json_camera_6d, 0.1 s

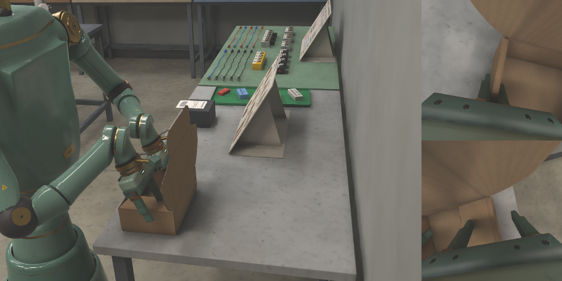R -151 176 1257, 41 84 36, -20 47 -86, 83. L -109 128 1488, 48 82 30, -21 44 -87, 9. Base. Camera 805, -4 -89 -45
{"right": {"position": [-0.151, 0.176, 1.257], "rotation": [0.887, -0.285, -0.363, -0.202, 0.467, -0.861], "gripper": 0.083}, "left": {"position": [-0.109, 0.128, 1.488], "rotation": [0.851, -0.358, -0.385, -0.209, 0.441, -0.873], "gripper": 0.009}, "base": [0.000, 0.000, 0.000]}

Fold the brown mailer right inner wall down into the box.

{"right": {"position": [-0.150, 0.195, 1.274], "rotation": [0.861, -0.337, -0.380, -0.201, 0.461, -0.864], "gripper": 0.072}, "left": {"position": [-0.109, 0.129, 1.487], "rotation": [0.849, -0.370, -0.378, -0.206, 0.426, -0.881], "gripper": 0.000}, "base": [0.000, 0.000, 0.000]}
